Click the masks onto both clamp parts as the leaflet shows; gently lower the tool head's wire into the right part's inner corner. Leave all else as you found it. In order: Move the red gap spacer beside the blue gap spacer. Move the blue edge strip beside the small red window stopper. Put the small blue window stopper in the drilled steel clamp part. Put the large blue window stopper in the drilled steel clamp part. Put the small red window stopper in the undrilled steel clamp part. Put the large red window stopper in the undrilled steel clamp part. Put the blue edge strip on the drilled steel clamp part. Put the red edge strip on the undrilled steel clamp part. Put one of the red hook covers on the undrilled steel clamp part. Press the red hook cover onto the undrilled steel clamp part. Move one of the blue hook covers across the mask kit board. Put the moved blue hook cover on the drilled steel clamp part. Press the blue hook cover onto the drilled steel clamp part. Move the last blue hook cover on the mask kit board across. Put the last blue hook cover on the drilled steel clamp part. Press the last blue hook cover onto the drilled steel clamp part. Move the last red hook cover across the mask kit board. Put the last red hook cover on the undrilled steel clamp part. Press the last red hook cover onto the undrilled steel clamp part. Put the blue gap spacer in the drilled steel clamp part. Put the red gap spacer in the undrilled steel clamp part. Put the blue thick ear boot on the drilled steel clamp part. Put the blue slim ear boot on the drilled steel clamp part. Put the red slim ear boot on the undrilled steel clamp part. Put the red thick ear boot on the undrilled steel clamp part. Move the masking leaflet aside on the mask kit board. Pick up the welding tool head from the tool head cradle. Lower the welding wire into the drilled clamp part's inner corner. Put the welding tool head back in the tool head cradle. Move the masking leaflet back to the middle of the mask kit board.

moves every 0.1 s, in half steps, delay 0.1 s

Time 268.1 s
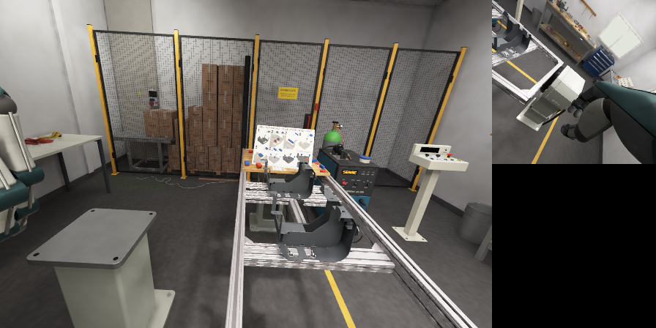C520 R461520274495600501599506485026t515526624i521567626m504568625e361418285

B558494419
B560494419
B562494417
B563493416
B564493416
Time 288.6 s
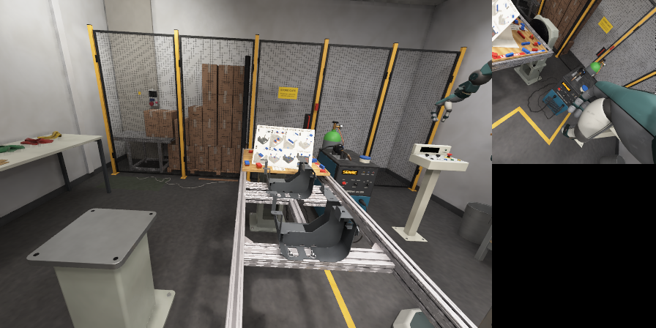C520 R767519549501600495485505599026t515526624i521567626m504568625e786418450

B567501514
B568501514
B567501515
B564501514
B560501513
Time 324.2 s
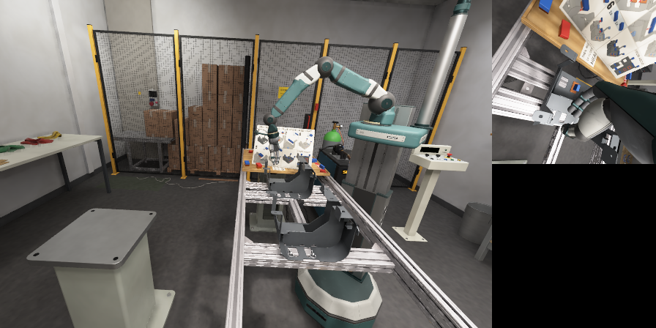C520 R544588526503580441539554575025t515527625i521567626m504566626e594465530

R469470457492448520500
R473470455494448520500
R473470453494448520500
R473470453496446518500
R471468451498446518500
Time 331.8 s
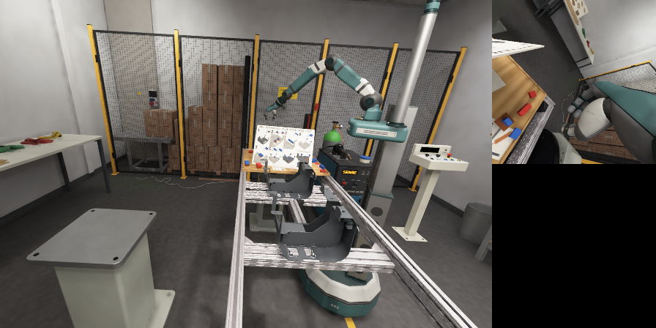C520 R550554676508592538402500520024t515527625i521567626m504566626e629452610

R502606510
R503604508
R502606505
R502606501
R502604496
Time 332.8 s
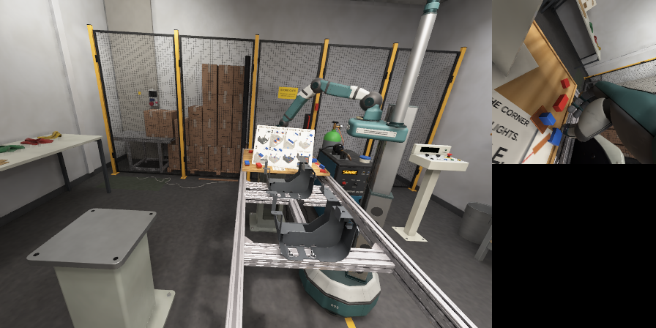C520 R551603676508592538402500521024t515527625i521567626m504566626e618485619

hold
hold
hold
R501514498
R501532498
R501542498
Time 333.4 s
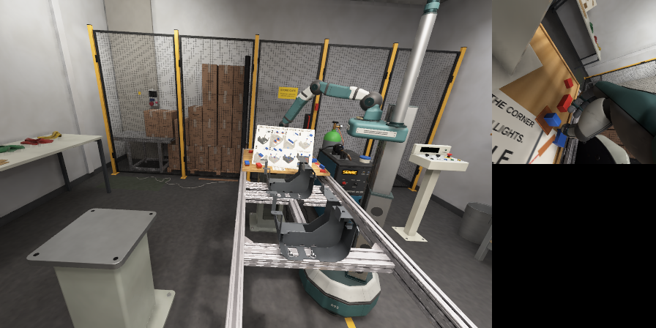C520 R551607676508592538402500520024t515527625i521567626m504566626e618488619

R500542500
R501534498
R500522500
R500510500
hold
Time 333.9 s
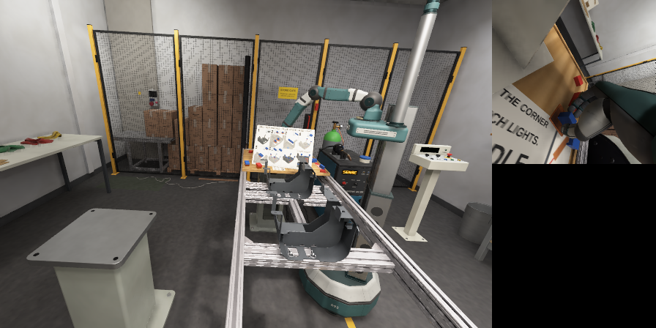C520 R551615676508592538402500520024t515527625i521567626m504566626e617495620

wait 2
Rt500503499i500497499m500499499
Rt501510498i500493498m500497499
Rt500504499i500497499m500498499
Rt501509498i499495499m500497499
Rt501513496i499492498m500495499
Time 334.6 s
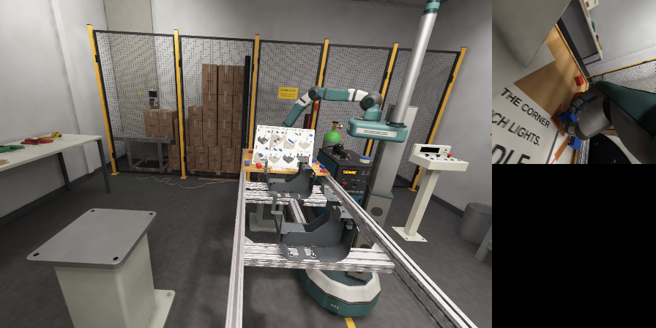C520 R551615676508592538402500520015t516533623i521562624m504564625e617495620

Rt501515495i499491497m500495498
Ri500490497m500495499
Rt501512496
R500500500497502501500t501510496i500491497
R499500502491508501500t501509497i500493498m501498499
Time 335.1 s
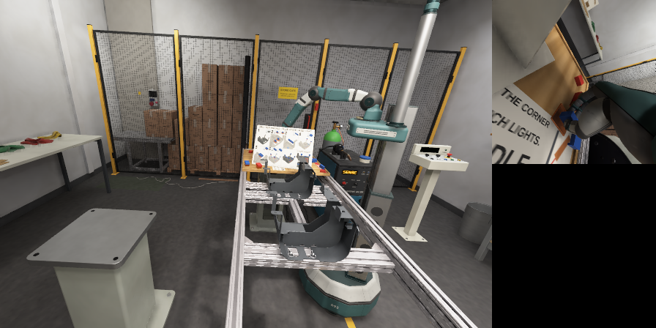C520 R551615676508592538402500521009t515536623i521560624m504561624e617495620

R499498502486516503500t501506499i500495499m500499500
R499498502482522506500t501504499i500497499
R500498504480524507500t500503499m500500501
R500498504480526507500t500502500i499499500
R500500504480526507500t501500500i499500500
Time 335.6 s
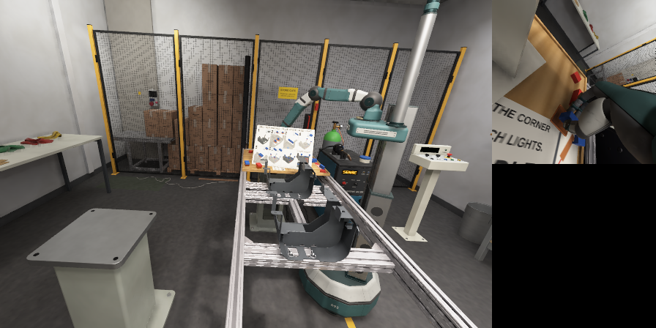C520 R551615676509596525406500535011t515535623i521560624m504562625e617495621

R500498504481528509500t501499500m500500499
R502500505483528510500t501499500i500501500
R502500505485528511500
R501500503485528511500t500502500i500499500m500499500
R501498503485528511500t500506499i500496499m500498500
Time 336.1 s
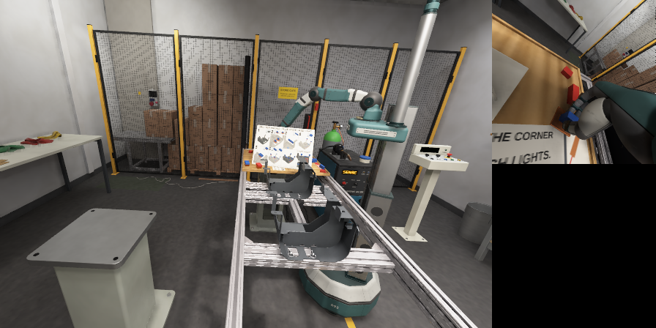C520 R551615676503600504420500560014t516533624i521561625m504563624e619496622

R503498503486528514500t501508498i500495499m500497500
R503500503488528514500t500506498i500497499
R503500503488526514500t500503500i500499500
R504500502488526514500t500501500m500499500
R504500502487528516500t500501500i501500500
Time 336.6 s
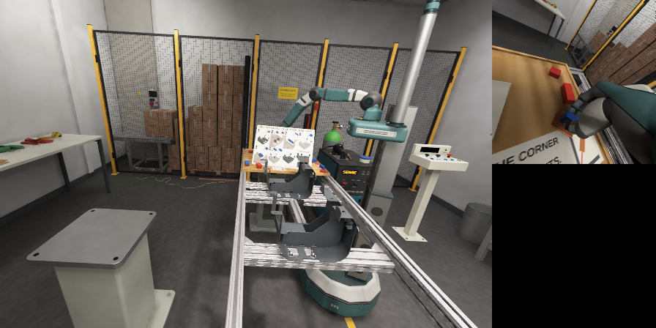C520 R551615676490599492438500578012t516534624i521560625m504562625e619495623

R504500502489528517500t500500499
R506500502489526517500i500501500
R506500502489526517500m500500499
R504500502488526519500t500500501
R504502500488526519500
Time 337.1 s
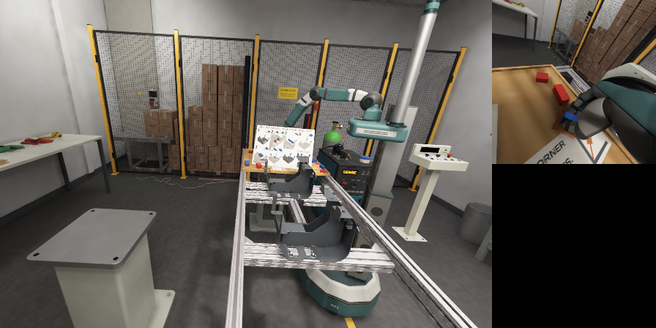C520 R552615676471595486459501591013t516533623i521561625m504562625e620495624

R503502499489524517500t500503500i500498500m500499500
R503502499489520515500t500503499i500499500
R502500501495508507500t500502499
R499498502504494495500m500498500
R497498501509484489500t500501500
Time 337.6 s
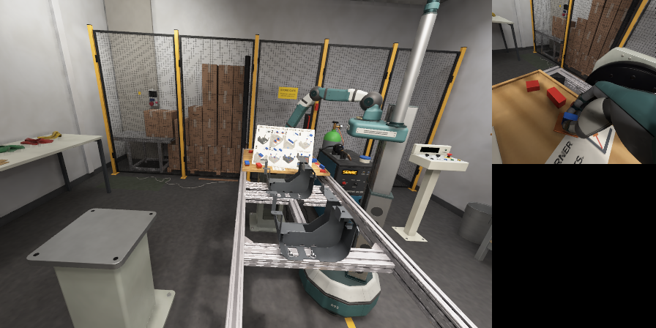C520 R552615676459590484473504596013t515533624i521560625m504562625e620495624

R498496499511480485500
R498496499509478484500t501500500
R496498498509480484500
R496498498510480487500
R496498498510478487500t499500500
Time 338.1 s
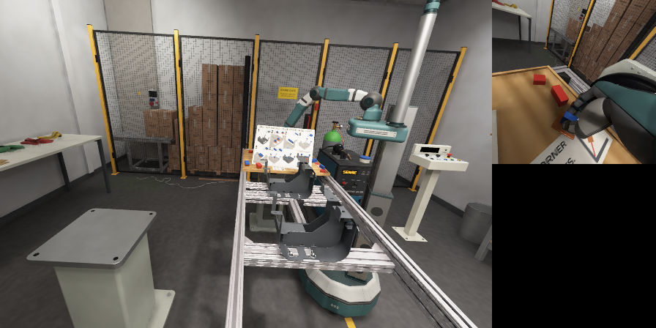C520 R552615676474596486456501590013t516533624i521561625m504561625e620495623

R498498499507484488500
R500500500502492494500
hold
hold
R500500500498504504500
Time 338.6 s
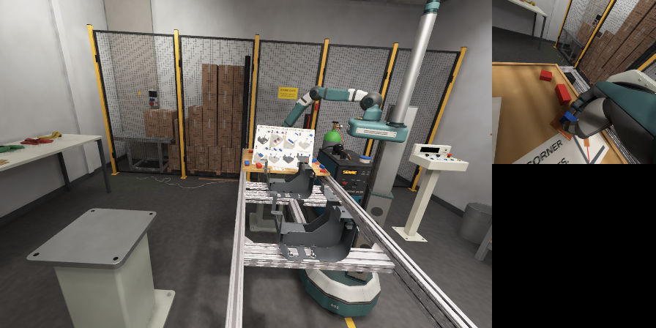C520 R552614676481598488448500585014t515532624i521561625m504561625e620495623

R500500500497508507500
R502500501496510509500
R502500501496510509500
R500500500497508507500
R500502500497506503500
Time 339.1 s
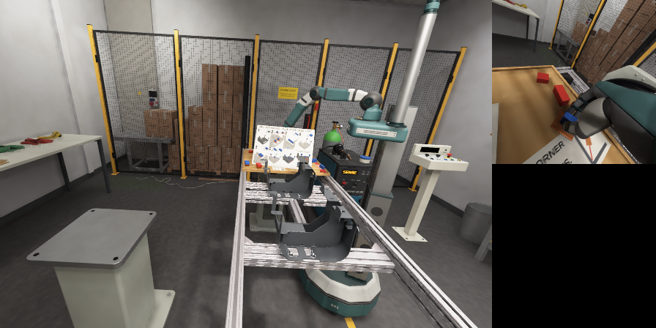C520 R551614676474596488455499589013t515532624i521561625m504561625e620494623

hold
R500500500
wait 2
Rt501505499i500498500m500499500
Rt501512497i500494498m500497499
Rt502518494i499489496m500495498
Rt502518494i499488496m500494498
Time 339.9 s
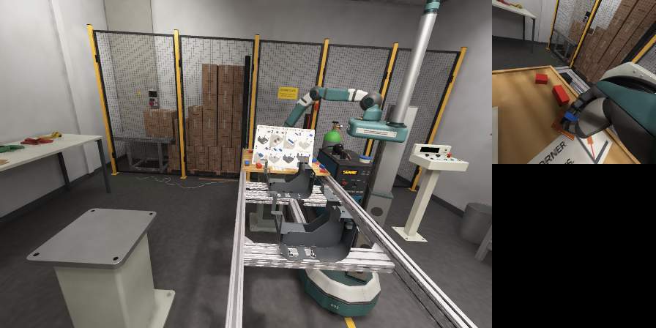C520 R551615676473595487456500590010t515535624i521560625m504560625e620495623

R500484500m500493498
R500456500t502517494
R500424500
R500394500
R500378500500500500500
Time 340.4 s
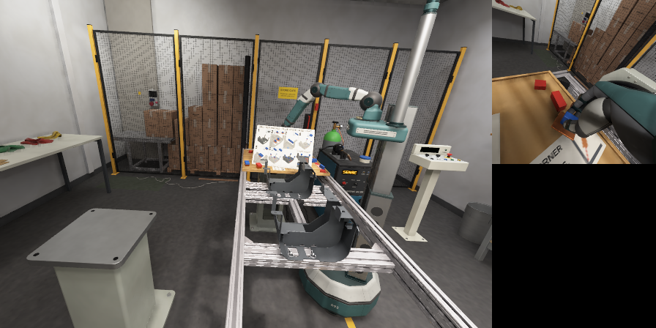C520 R551603676473595487456500590009t515535624i520559625m504559625e622482622

R500374500
R500376500
R498376499
R498376499
R498374499
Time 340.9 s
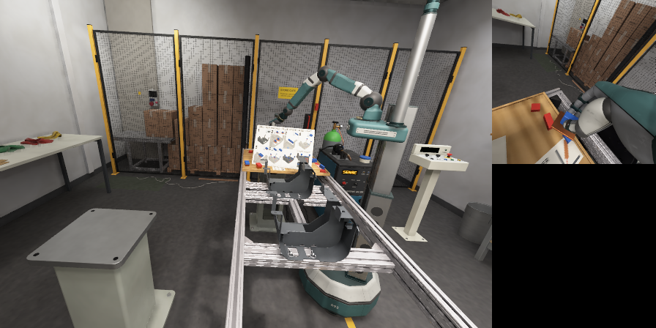C520 R551570676473595487456500590009t515535624i520559625m503559625e629458615

R499374497
R499376493501496498500
R494390478502486490500
R488416456504472480500
R482448438507460473500
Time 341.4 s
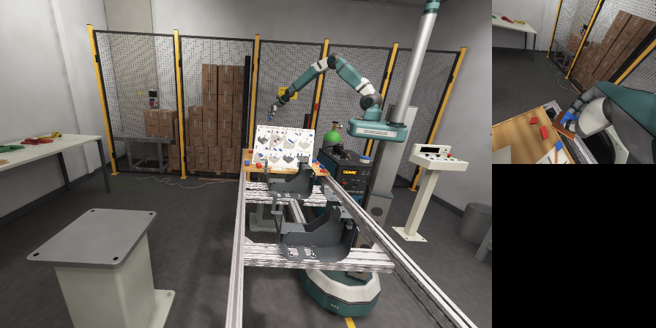C520 R551539673478597487450501587009t515535624i520559625m503559625e637442606

R477476430508454471500
R481494427506452470500
R481498427506450470500
R483500426507448473500
R485500427506448474500
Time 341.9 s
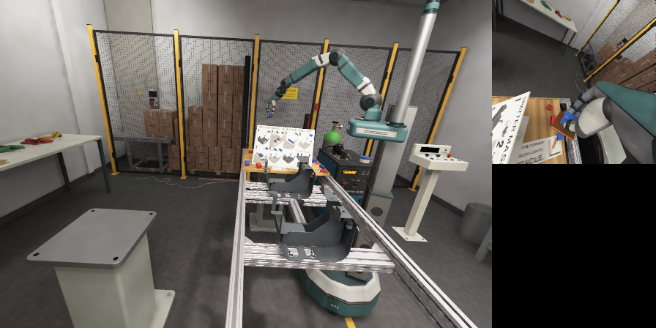C520 R547534655510599491419513558009t515535624i520559625m503559625e633441600

R489500426506450474500
R493500428504448476500
R495500429504448476500
R495500429504448476500
R497500429503448477500
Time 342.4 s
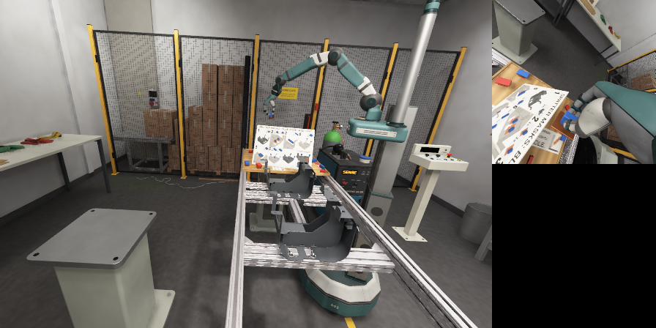C520 R547535639532595506407530520009t515535624i520559625m503559625e630442595

R499502430502446479500
R502500432502446479500t501517494m501494497
R506500433502448479500
R508500434500448480500
R508500434500446480500
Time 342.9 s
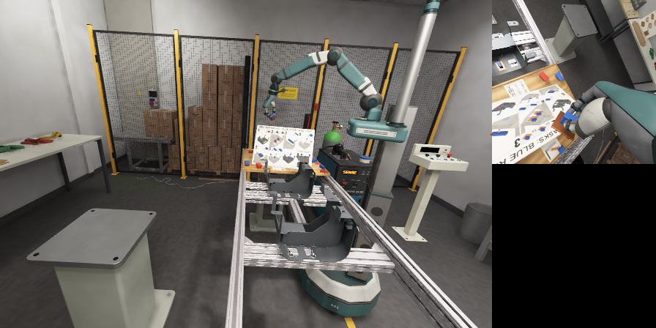C520 R547535619542586529418550471009t515535624i520559625m504559625e625443587

R509500437500446480500
R513500438497446481500
R515500439497446481500
R517500438497446481500
R520500441494446482500
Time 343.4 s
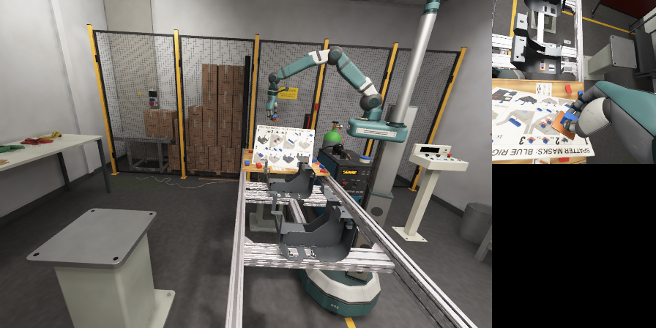C520 R550535603536580548452560436009t515535624i520559625m504559625e623443579

R521500444494446482500
R523500445492448482500
R523500445492448482500
R522498446492446482500
R524498447490446483500
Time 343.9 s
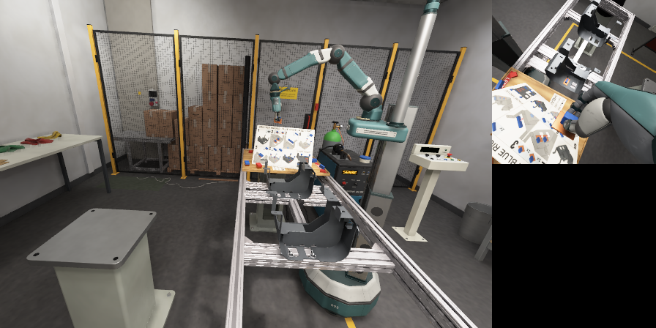C520 R555535588521579558500560420009t515535624i520559625m504559625e622442572

R527498451490448483500
R528500453489448480500
R530500454487448479500
R530498454486448481500
R532498455484448480500
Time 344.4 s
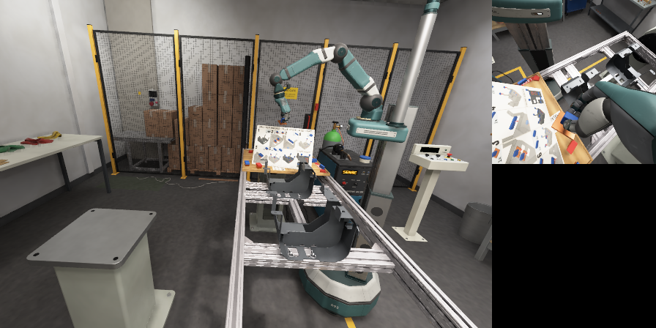C520 R562535574505583556549547426009t515535624i520559625m504559625e623441565

R533498457484450480500
R532498459482450480500
R532498459481450477500
R533498462481452477500
R535498463479452478500
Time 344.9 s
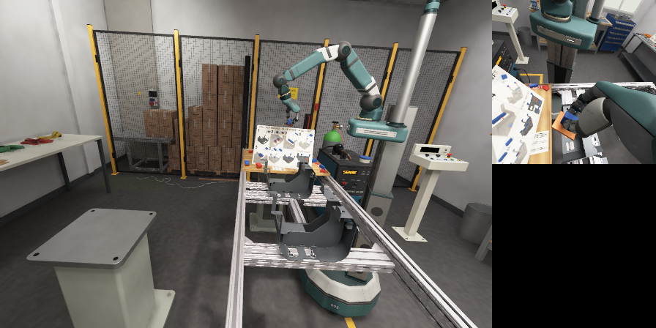C520 R569535563498590544583526450009t515535624i520559625m504559625e624441560

R534508464479452478500
R534528464480454476500
R527558472482464480500
R513590484489480489500
R504598495
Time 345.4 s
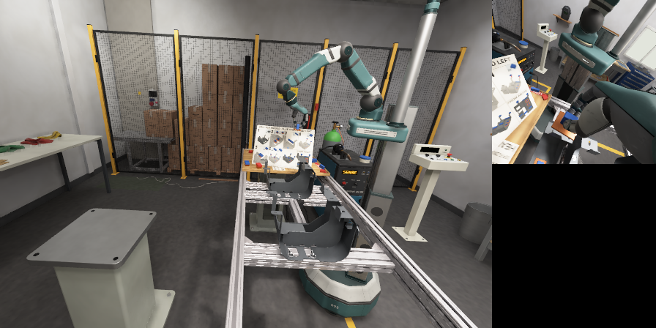C520 R579544552502597525599501488009t515535624i520559625m504559625e620446553

R502586501498498499500
R501556503500500500500
R501522503
hold
hold
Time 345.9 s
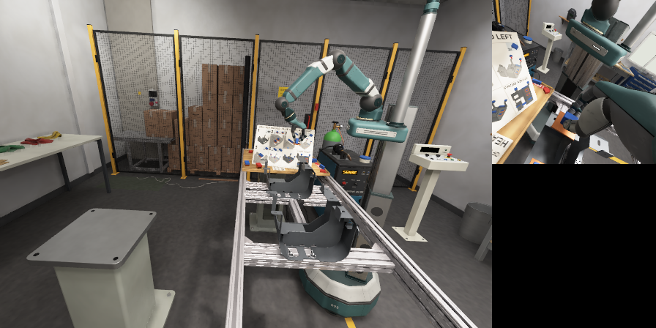C520 R579560551503597524599500489009t515535624i520559625m504559625e615452552

hold
R500500500
B501500501
B509500505
B524500512
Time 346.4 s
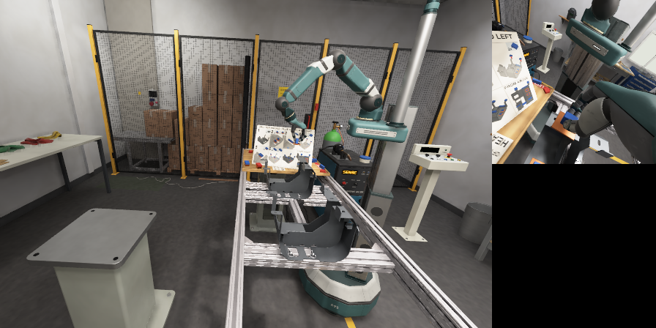C520 R578560551502597524599500490009t515535624i520559625m504559625e614452552

B539501519
B549501524
B552501524
B547501522
B535501518
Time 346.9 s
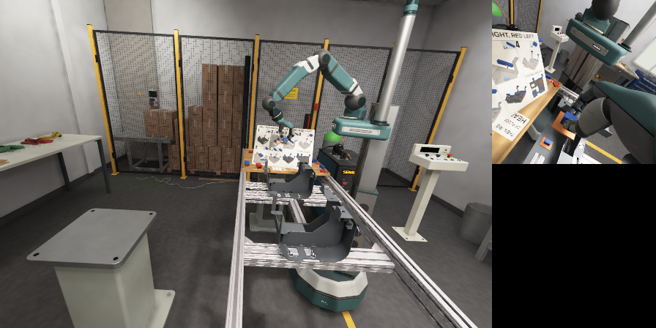C520 R556560551501597524600500498009t515535624i520559625m504559625e592452555

B519500510
hold
hold
hold
hold
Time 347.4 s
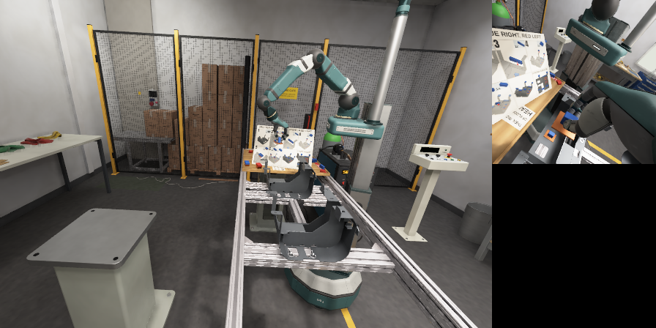C520 R553560550500597524600500500009t515535624i520559625m504559625e588452555

R497504501
R500524500
R502548501
R500576500
R499596502501500498500
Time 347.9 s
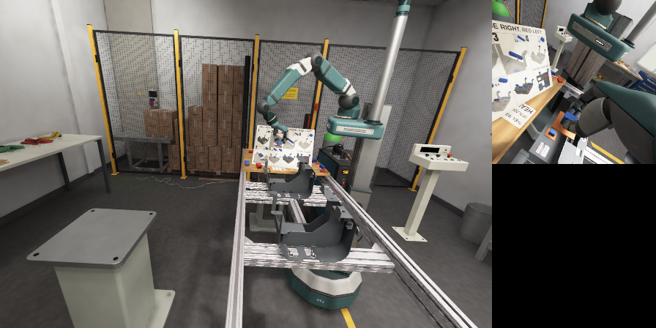C520 R553567550500597525600500500009t515535624i520559625m504559625e586456554

R499606502
R500606500
R502604501500500500500
R502604501
R499606502500500500500
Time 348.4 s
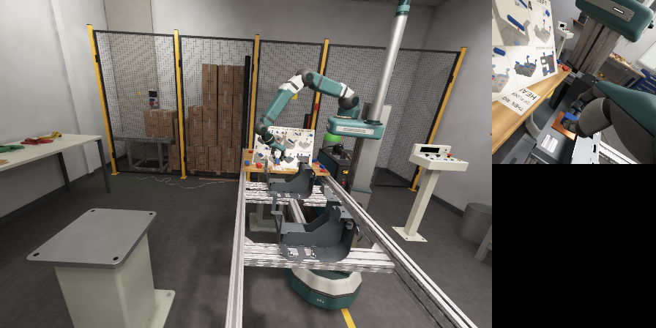C520 R552599550502597525600498499009t515535624i520559625m504559625e576480551

R500604500
R500590500500500500500
R502574501
R502554501
R500536500500500500500
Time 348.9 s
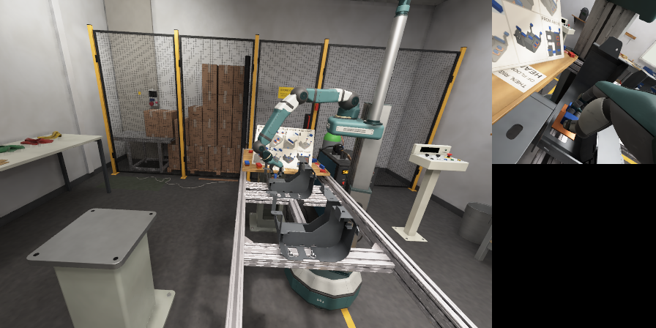C520 R553620551503597526600497499009t515535624i520559625m504559625e573499550

R500516500
R500504500
hold
hold
R500500500
R500504500
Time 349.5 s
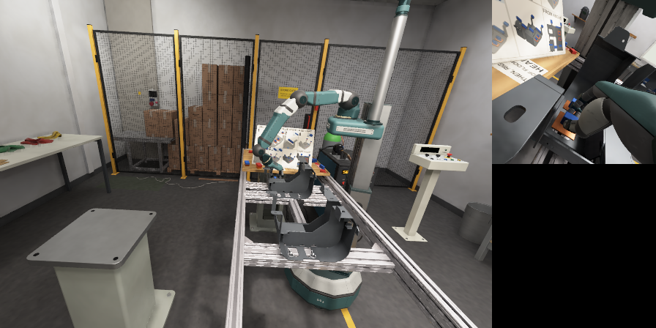C520 R552624550503597526600497499009t515535624i520559625m504559625e573504550

R500508500
R500510500
R500510500502502501500
R500508500
R500506500
